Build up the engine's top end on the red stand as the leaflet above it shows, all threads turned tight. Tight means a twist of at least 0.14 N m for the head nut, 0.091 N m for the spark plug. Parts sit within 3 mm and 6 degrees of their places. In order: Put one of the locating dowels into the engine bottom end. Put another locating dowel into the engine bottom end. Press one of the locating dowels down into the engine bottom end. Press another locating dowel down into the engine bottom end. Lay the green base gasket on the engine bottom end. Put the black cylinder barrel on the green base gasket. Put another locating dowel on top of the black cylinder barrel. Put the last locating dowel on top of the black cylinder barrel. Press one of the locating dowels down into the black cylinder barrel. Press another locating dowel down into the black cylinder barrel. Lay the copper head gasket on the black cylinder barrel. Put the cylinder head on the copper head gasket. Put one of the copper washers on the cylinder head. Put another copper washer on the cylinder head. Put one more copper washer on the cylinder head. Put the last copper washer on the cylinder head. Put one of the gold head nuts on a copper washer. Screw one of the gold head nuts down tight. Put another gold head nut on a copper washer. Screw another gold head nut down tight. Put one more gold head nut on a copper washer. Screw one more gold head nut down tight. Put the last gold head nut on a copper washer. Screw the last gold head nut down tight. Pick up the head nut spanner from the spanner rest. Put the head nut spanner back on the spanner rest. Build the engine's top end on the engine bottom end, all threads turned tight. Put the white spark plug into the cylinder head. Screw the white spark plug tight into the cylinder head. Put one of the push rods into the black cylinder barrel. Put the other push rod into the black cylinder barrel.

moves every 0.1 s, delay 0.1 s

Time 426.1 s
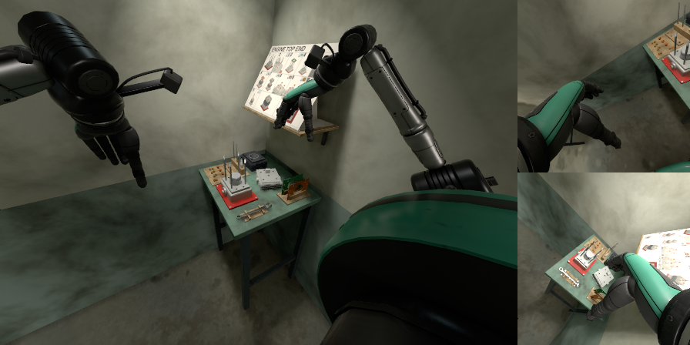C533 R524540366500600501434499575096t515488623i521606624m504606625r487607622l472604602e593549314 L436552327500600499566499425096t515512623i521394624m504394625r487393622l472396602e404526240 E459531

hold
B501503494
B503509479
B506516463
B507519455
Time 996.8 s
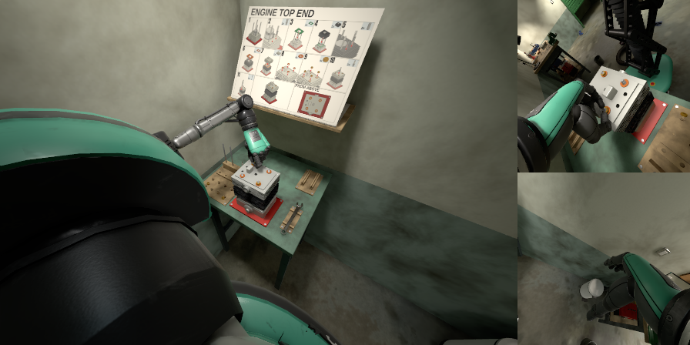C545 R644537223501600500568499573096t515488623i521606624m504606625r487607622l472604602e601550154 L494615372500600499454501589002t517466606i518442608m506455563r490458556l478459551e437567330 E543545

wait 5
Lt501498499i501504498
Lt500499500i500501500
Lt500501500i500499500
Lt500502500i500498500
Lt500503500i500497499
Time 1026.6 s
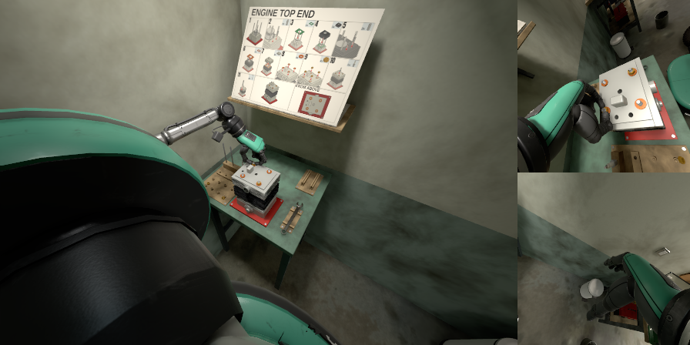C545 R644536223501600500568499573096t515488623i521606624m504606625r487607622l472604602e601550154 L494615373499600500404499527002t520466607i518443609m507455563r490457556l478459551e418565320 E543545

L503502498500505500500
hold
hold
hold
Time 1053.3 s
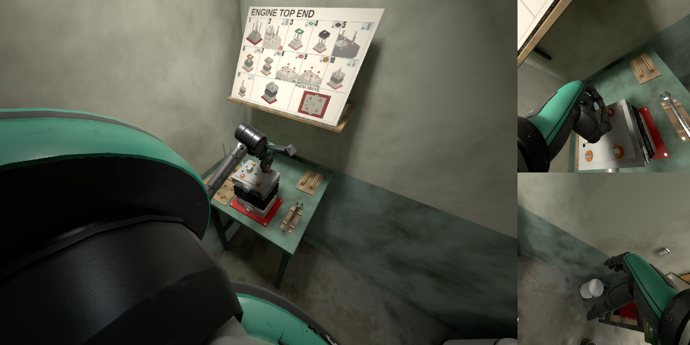C545 R644536223501600500568499573096t515488623i521606624m504606625r487607622l472604602e601550154 L506611363499600500462500407002t518466606i519442608m506456564r490458557l478459552e443602291 E543545

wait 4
L500500500
L500501500
L500502499
L500503499499500500500
L500503499
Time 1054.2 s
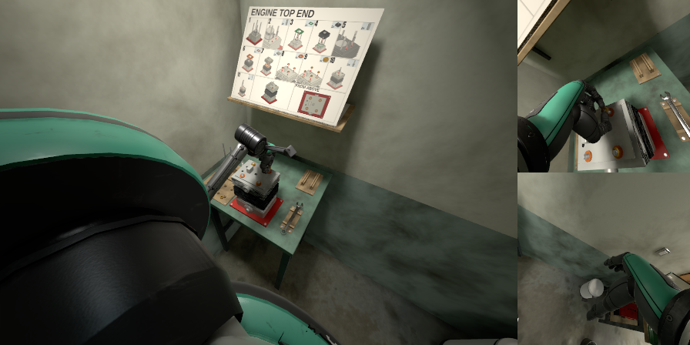C545 R644537223501600500568499573096t515488623i521606624m504606625r487607622l472604602e601550154 L506611363499600500462500407002t518466606i519442608m506456564r490458557l478459552e442602290 E543545

L500503500
L500503500
hold
hold
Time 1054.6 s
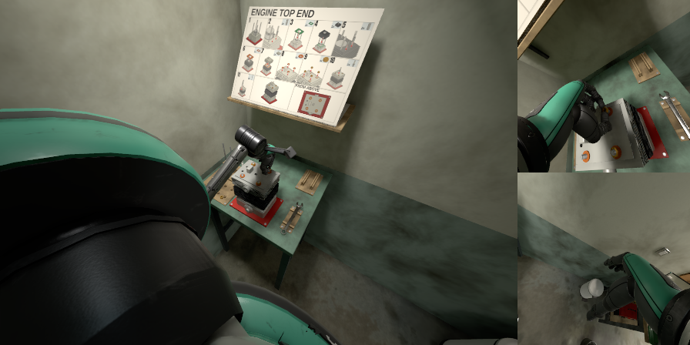C545 R644537223501600500568499573096t515488623i521606624m504606625r487607622l472604602e601550154 L506613363499600499462499407002t518466606i519442608m506456564r490458557l478459552e442602290 E543545

L500500500
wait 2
L500500500t500495498i501506497r499499499l500499499
L500501500t500494498m500500499
L500502500i501507496
L500503500m500499499r500499499
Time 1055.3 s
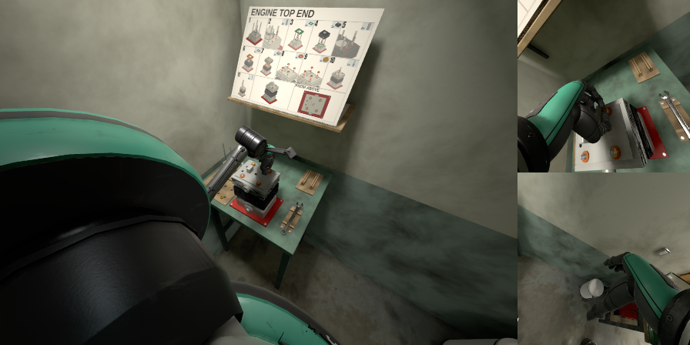C545 R644537223501600500568499573096t515488623i521606624m504606625r487607622l472604602e601550154 L507613363499600499462499407002t518465606i519442608m506456564r490458557l478458552e442602290 E543545

L500503500t500494497
hold
hold
L500502500500501500500
L500502500500509500500
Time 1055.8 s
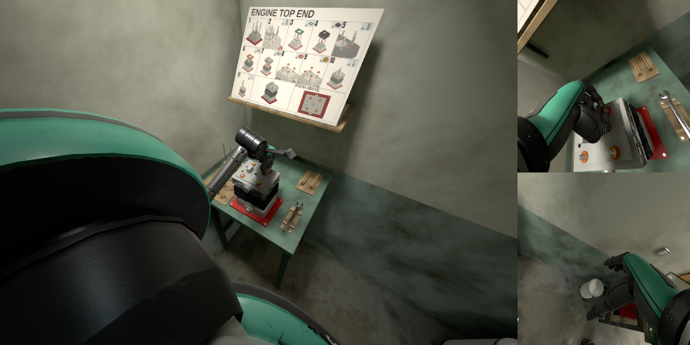C545 R644537223501600500568499573096t515488623i521606624m504606625r487607622l472604602e601550154 L507614363499600499462499407002t518466606i518442607m506455563r490457556l478458551e442602290 E543545

L500501500500520500500
L500501501500532500500
L501501501500542500500
L501501501500547500500
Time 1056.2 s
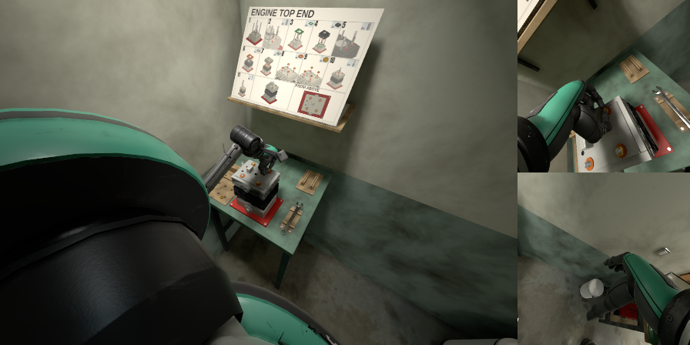C545 R644537223501600500568499573096t515488623i521606624m504606625r487607622l472604602e601550154 L507614363499600500440499420002t517466606i518442607m506455563r490457556l478458551e437600292 E543545

L501501501500548500500e488483526
L501501500500548500500
L501501500500548500500
L501501500499548499500
